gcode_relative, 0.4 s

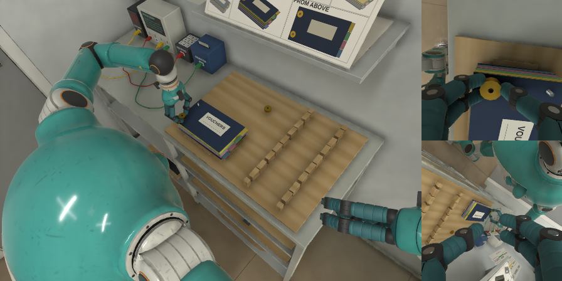R 288 -368 364, -14 79 -60, -65 39 66, 19, tips 0 -19 145, 12 18 146, -12 18 147. L 364 223 74, 0 0 -100, 99 12 0, 17, tips 0 18 145, 12 -15 146, -12 -17 146. Base. Camera 94 -389 786, 30 51 -81, 72 -67 -16

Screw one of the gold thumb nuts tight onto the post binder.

T1 G91 G1 X0.0 Y0.0 Z0.0 A0.0 B0.0 C0.0 S19.5
T2 G91 G1 X0.0 Y0.2 Z-0.2 A0.1 B-0.2 C-48.9 S2.2
